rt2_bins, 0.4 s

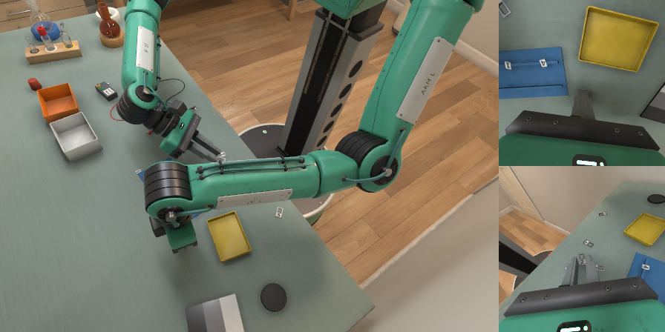R 471 85 45, -48 68 -56, 82 57 0, 15. L 648 199 15, 0 -1 -100, 31 95 -1, 0. Camera 731 430 631, -43 -37 -82, -75 66 9

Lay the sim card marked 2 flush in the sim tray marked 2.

0 128 128 128 128 128 128 233 128 128 126 128 128 128 254
